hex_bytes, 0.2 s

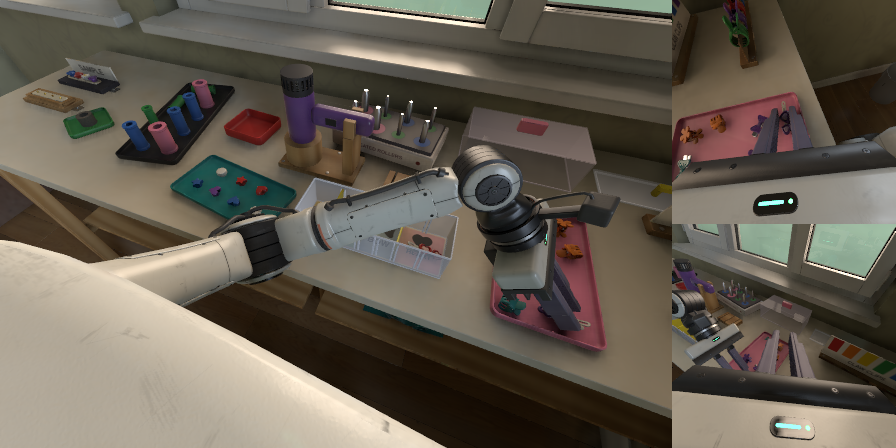R 416 196 164, -7 43 90, 100 0 8, 18. L 332 401 154, 64 69 -34, -47 0 -88, 19. Base. Head 25 52. Camera 424, 0 78 62, 100 0 0

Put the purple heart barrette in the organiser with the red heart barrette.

800800800800800800DBF7FE7FF801800800800ECF800800800800800
